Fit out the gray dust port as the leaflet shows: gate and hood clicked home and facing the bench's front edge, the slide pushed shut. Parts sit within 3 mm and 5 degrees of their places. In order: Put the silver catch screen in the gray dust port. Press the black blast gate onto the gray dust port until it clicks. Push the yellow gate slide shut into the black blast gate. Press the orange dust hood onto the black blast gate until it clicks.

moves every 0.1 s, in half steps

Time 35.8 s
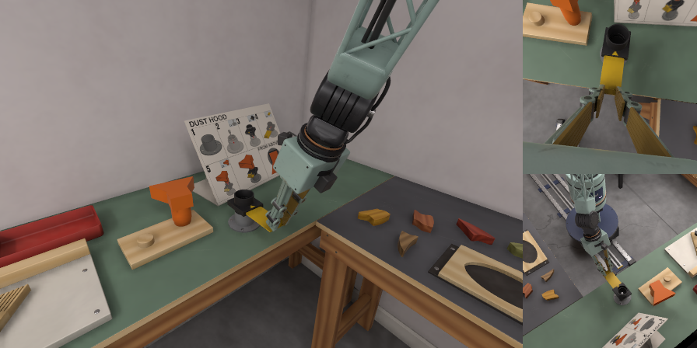C526 R513596387474592530576500565027e549431284

R492500509
R483500520
R476500528
R474500531
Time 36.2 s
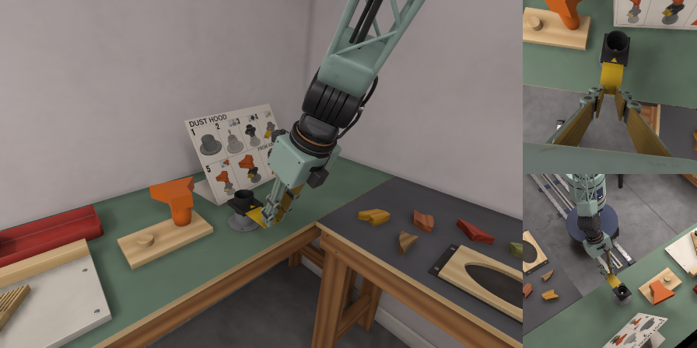C526 R509596392474592530576500565027e547433286

R473502533
R474500531502502501500
R476500528
R479500527
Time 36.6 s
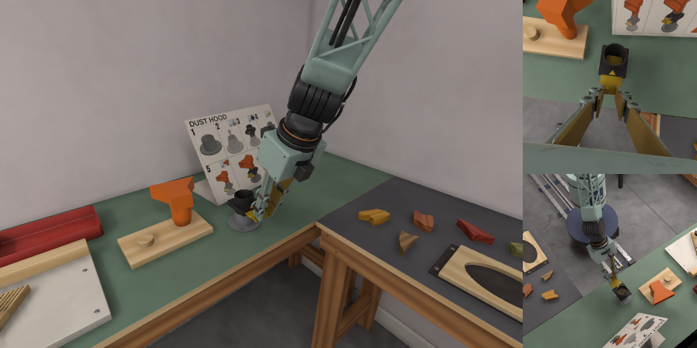C526 R504596398475592530577500564027e544437289

R483500520
R487500513
hold
R499500502
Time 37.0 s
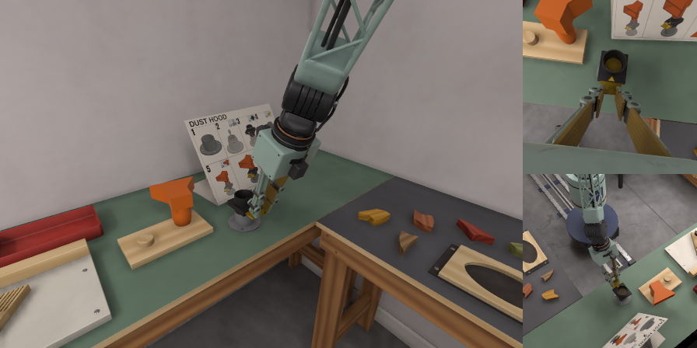C526 R502596401475592530577500564027e542438291

hold
hold
R500500500500500500518
hold
hold
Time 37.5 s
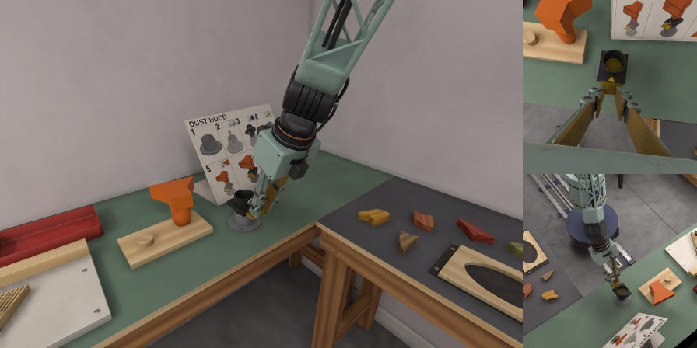C526 R502596401474592530577500564028e542438291

hold
hold
hold
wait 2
R503484495500500500537
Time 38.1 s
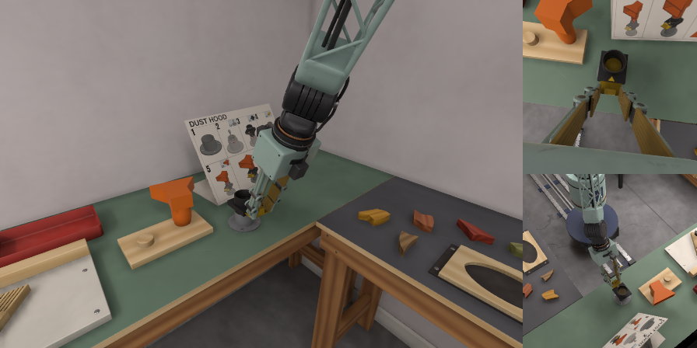C526 R502596401474592530577500564045e542438291

R506466490
R499444486498500499500
R481436489497500498500
R445440498490504494500
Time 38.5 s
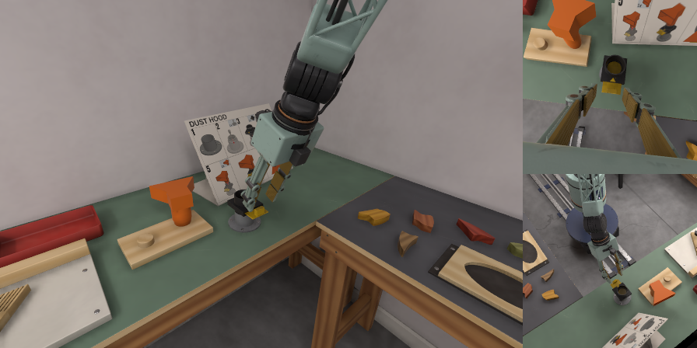C526 R501585398475592530577500564072e543432284

R416454512483506490500
R400474524480508486500
R397482524480508486500
R394486525481508489500
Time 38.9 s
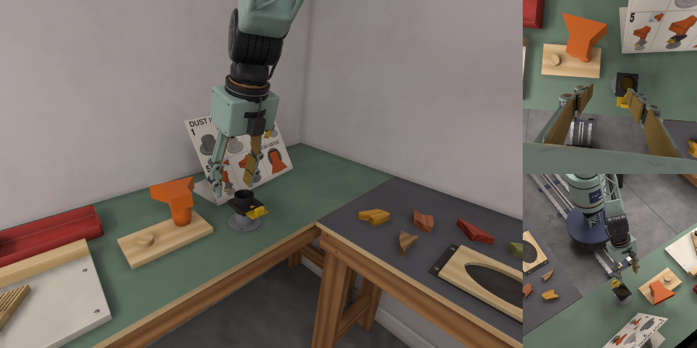C526 R481577401485597518580501560082e529439288

R395488528483508490500
R397490527486508489500
R401494525486508489500
R407504523486508492500
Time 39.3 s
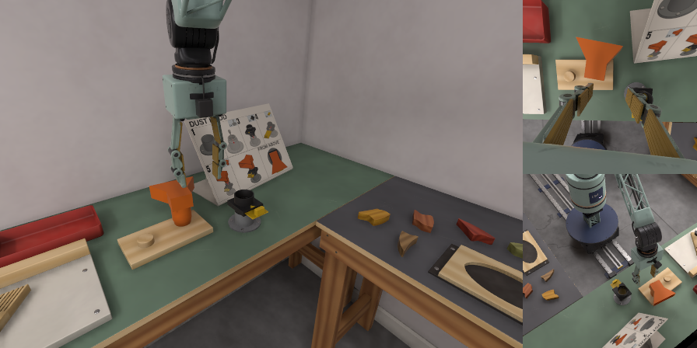C526 R459574406495600506584501554082e512457299

R412516522488506493500
R437528516493504496500
R464534509497502498500
R486522503
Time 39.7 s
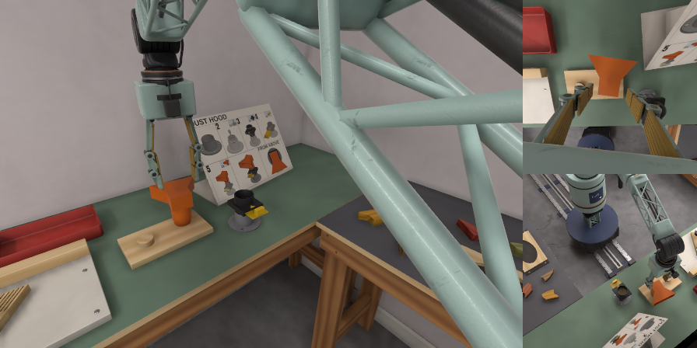C526 R445578409501600499586499551082e500475307

hold
R500502500
hold
hold
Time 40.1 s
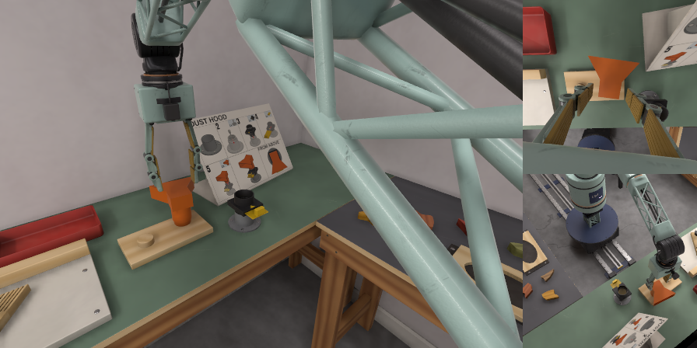C526 R444580409500600499586500551082e500475307

hold
R500514500
R499532502
R499548502
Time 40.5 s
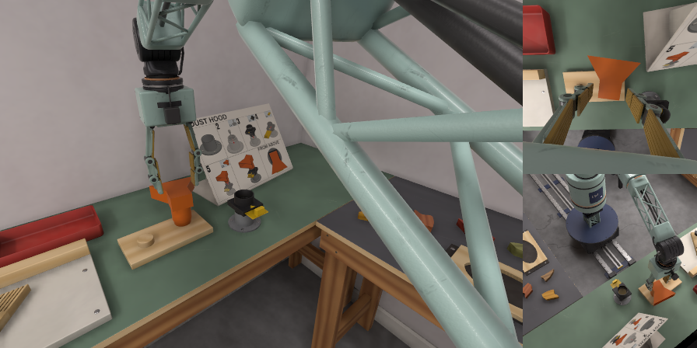C526 R444583409500600499586500551082e499476308

R500552500
R500544500
R500534500
R498518499
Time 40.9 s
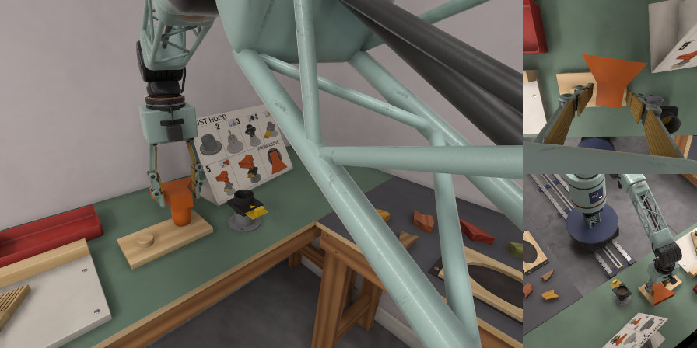C526 R444593409500600499586500551082e499479309

hold
R500498500
hold
R500502500500500500460
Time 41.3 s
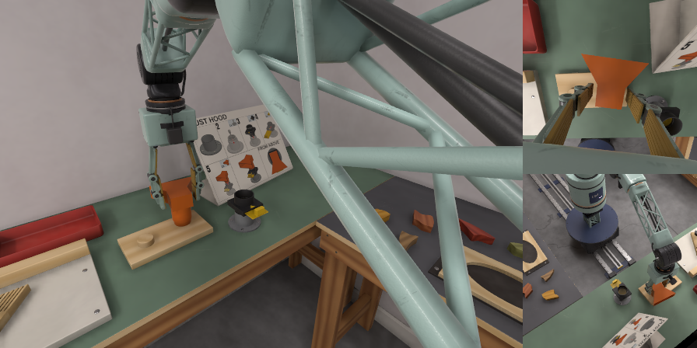C526 R444593409500600500586500551082e499479309

R500500500500500500460
R500500500500500500460
R500500500500500500460
R500500500500500500460
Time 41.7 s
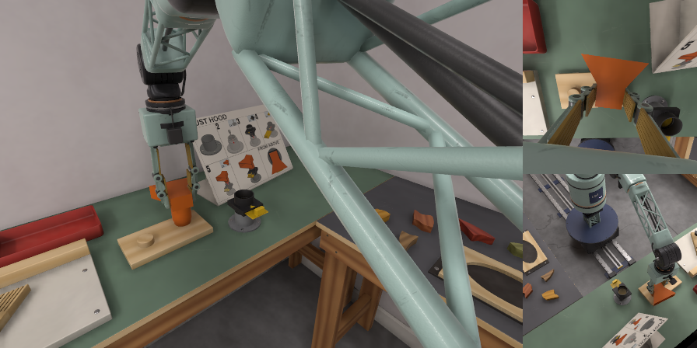C526 R444593409500600500586500551057e499479309

R500500500500500500490
R500500500500500500490
R500500500500500500490
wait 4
R500484500
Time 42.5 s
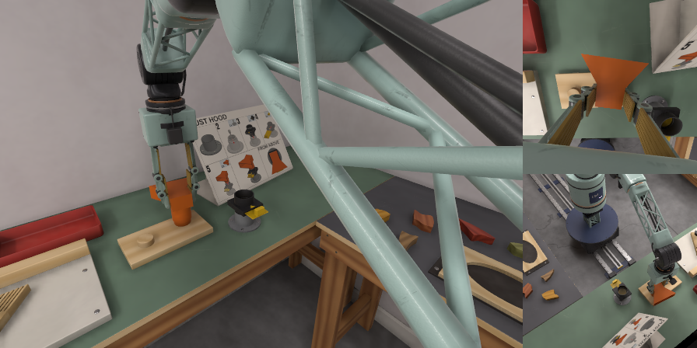C526 R444593409500600499586500551057e499479309

R500468500
R500452500500504500500
R502446501500512500500
R507444500500532500500
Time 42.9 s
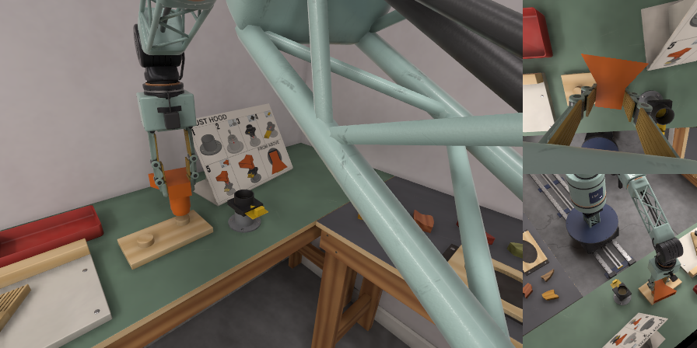C526 R444583409500600500590500544057e500476308

R509450501500550500500
R511458502500560500500
R512464503500562500500
R517466503500564500500
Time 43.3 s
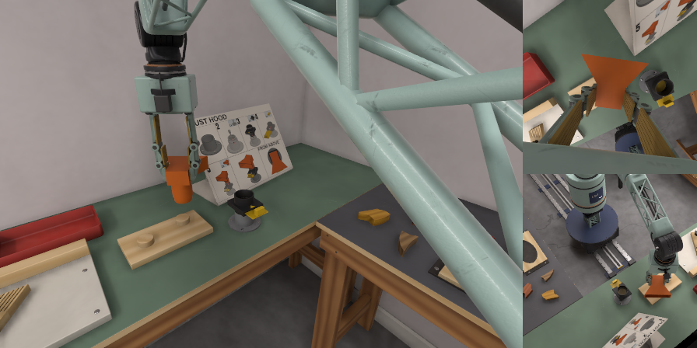C526 R447574410500600501600500499057e502472306

R521470503498562499500
R526472504497562501500
R527476505499562502500
R530478504500564500500
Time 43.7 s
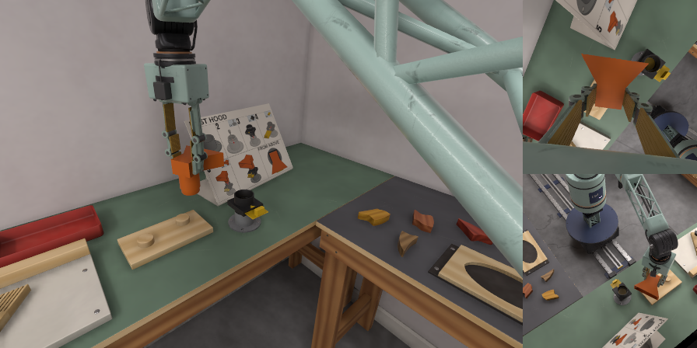C526 R453568411499600500587501452057e505470306

R532482505501562498500
R535488504501562498500
R537490504500562500500
R536494505500562500500
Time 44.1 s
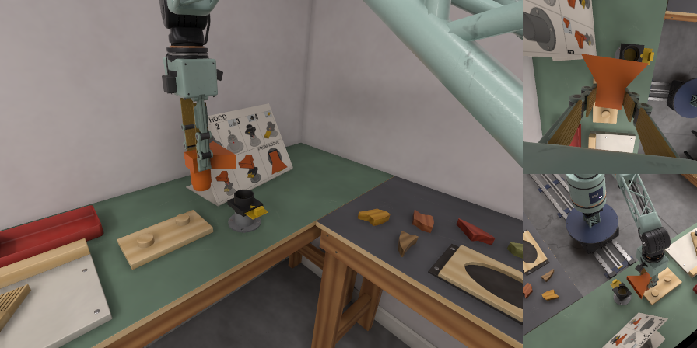C526 R461565412500600500554501416057e510466305

R536496505498562499500
R536498505498562499500
R537498504500562500500
R537498504500562500500
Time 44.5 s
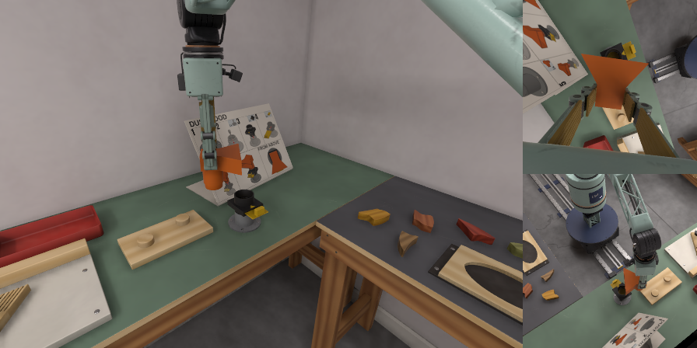C526 R469565413499600500508500400057e514464306

R536498505501562498500
R536502505501564498500
R536500505501562498500
R536498505500562500500
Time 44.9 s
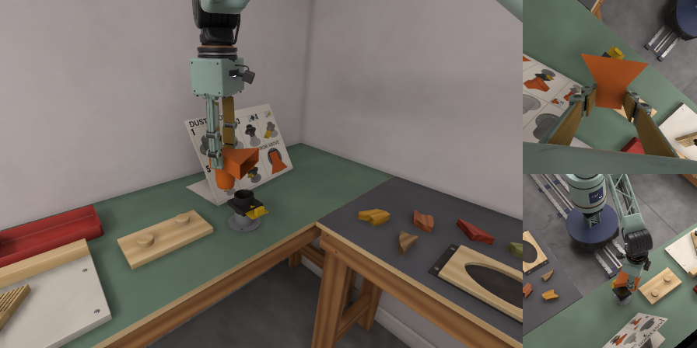C526 R477565415500600501460500408057e519461306

R536502505500562500500
R544508505500560500500
R547512507500554500500
R539522505500534500500
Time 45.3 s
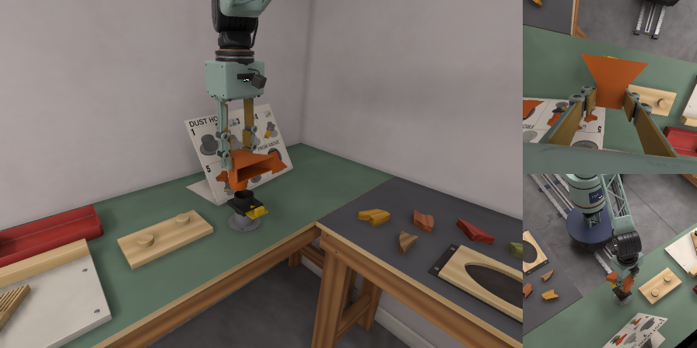C526 R486567416499600500425500433057e524460306

R526530504501512498500
R512520503
hold
hold
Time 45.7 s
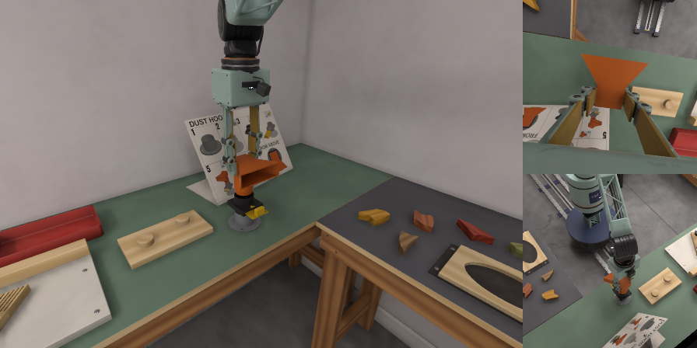C526 R488571417500600501424501435057e525460307

R500498500500502500500
R500500500
hold
R500502500
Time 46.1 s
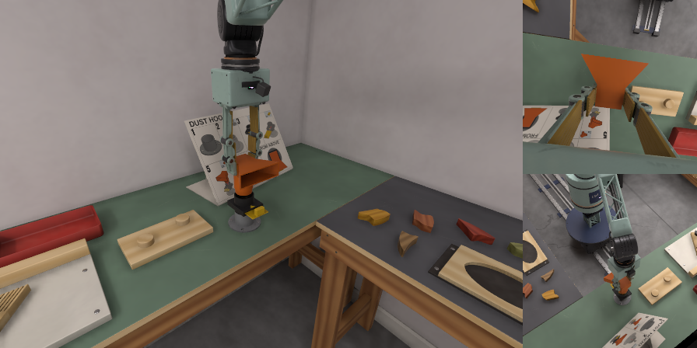C526 R488571417500600501423500436057e525460307

R500506500
R500514500
R500516500
R501518498500502500500
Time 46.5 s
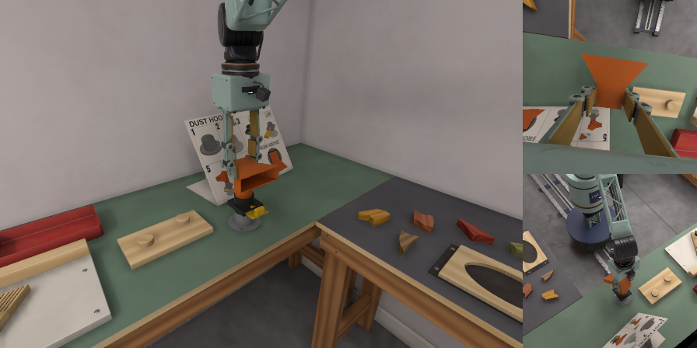C526 R489574417500600501423500436057e525460307

R501516498
R502518501
R500516500
R500516500
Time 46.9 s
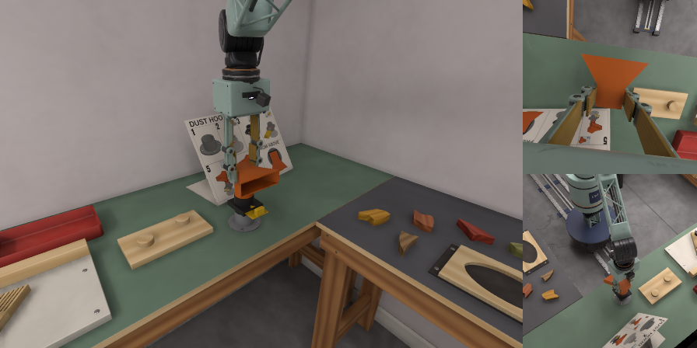C526 R489577417500600501423500437057e525461308

R500524500
R500530500
R500530500
R500528500
R500520500
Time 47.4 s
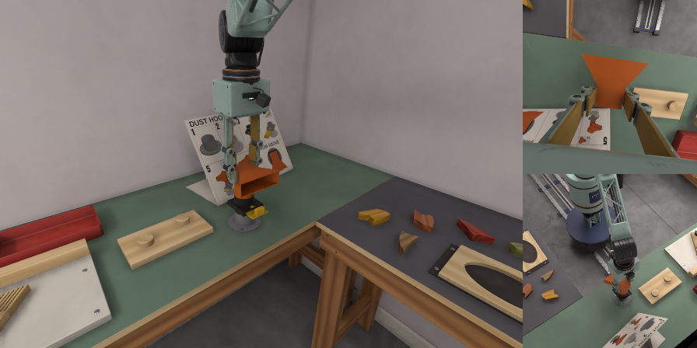C526 R489577416500600501423500437057e525461308

R500510500
R500504500
R500500500
R500498500
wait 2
R500500500500500500518
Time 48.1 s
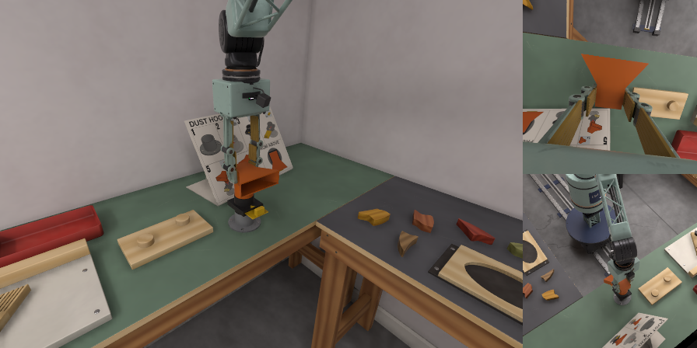C526 R489577416500600501423500437057e525461308

hold
hold
hold
hold
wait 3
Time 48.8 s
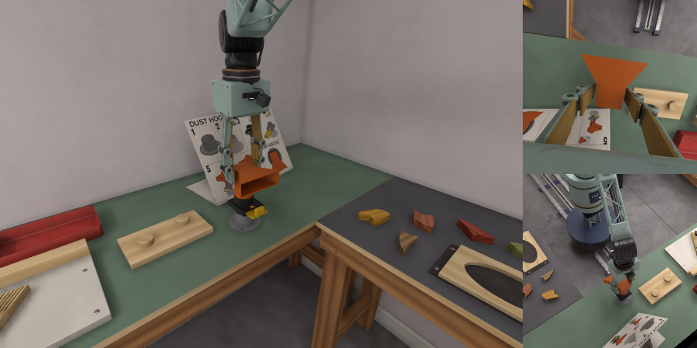C526 R489577416500600501423500437075e525461308

R500482500
R500460500
R501434498502500501500
R501422494505500503500
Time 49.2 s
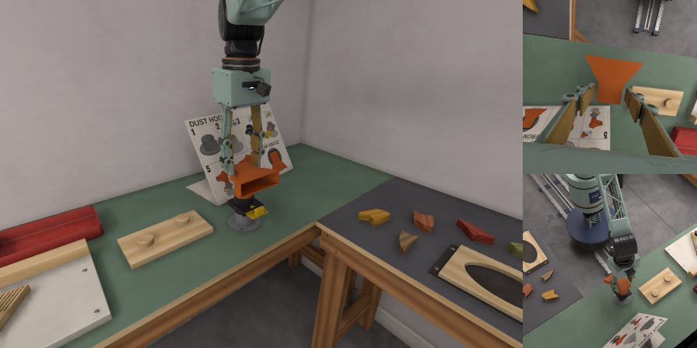C526 R489569416499600501423500437075e526458306

R506428483514500504500
R510444471520500505500
R511454467524500507500
R512458461525500508500
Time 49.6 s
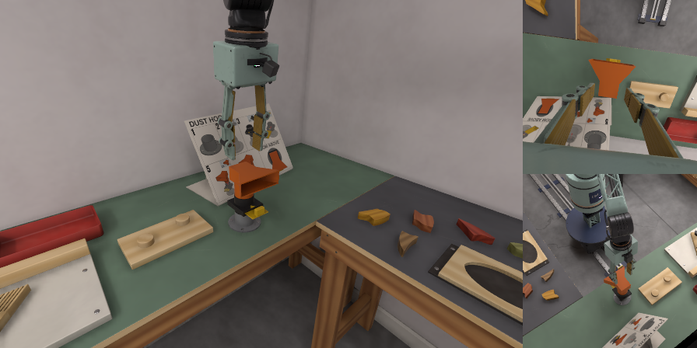C526 R491556411495599515423506437075e531441291

R516464449525500508500
R518470443525500508500
R517478448521500508500
R514484457511500504500
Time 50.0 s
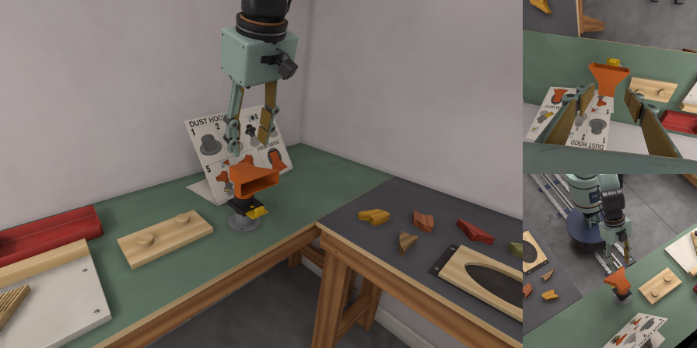C526 R494549400488593534422513439075e538423269

R508492475503500502500
R502496489
hold
hold
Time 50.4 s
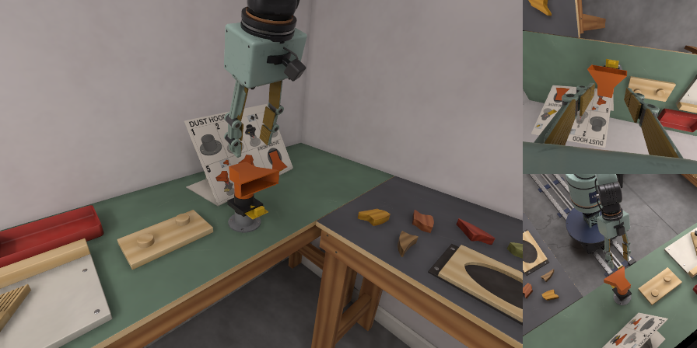C526 R496548397487592536422513439075e540420264

hold
hold
hold
hold
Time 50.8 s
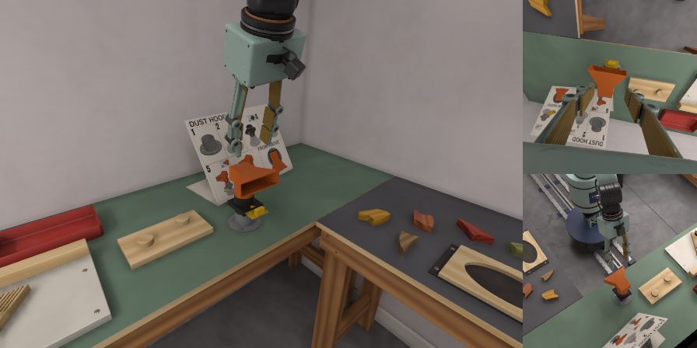C526 R495548397487593536422513439075e540420265

hold
hold
hold
hold
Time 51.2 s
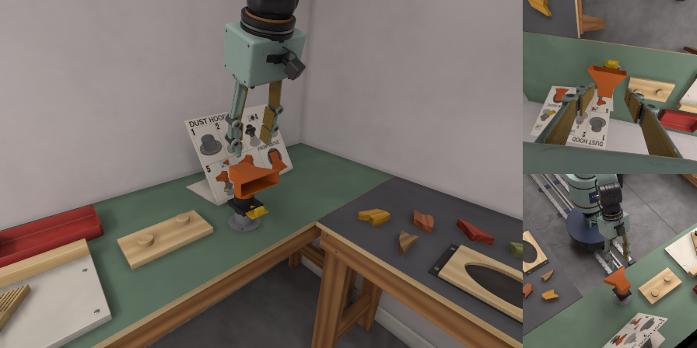C526 R495548397487593535422513439075e540420265

hold
hold
hold
hold
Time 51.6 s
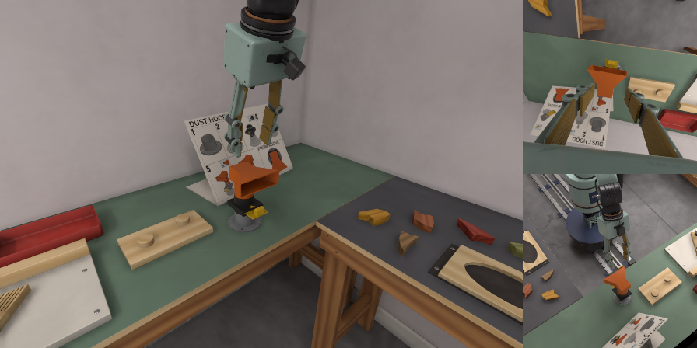C526 R495548397487593535422513439075e540420265

done
